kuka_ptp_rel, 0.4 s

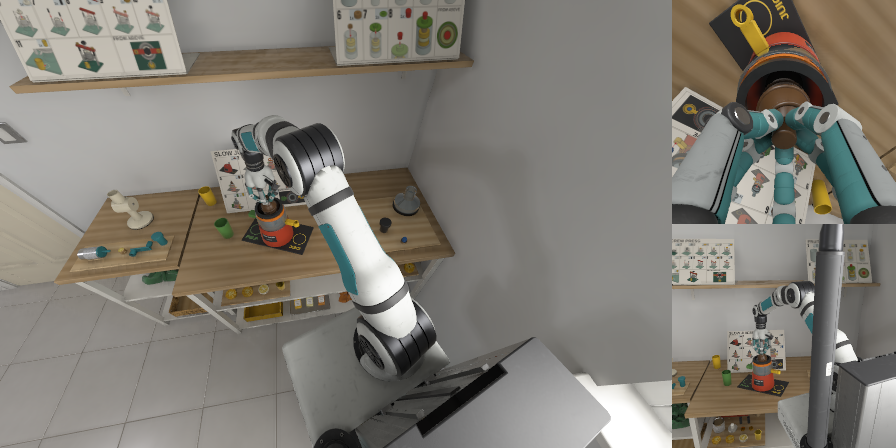R joints -10 43 74 0 64 -45, 700 110 1007, 0 0 -100, 58 81 0, 15, tips 0 -15 147, 15 -4 146, 9 13 146, -9 13 147, -15 -5 147. Torso joints 707. Base. Camera 11 154 1647, 55 -28 -78, -45 -89 0

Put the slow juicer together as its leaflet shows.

PTP_REL {A1 -0.02, A2 0.56, A3 0.40, A4 0.00, A5 -0.96, A6 0.02}
GRIP(0.8)
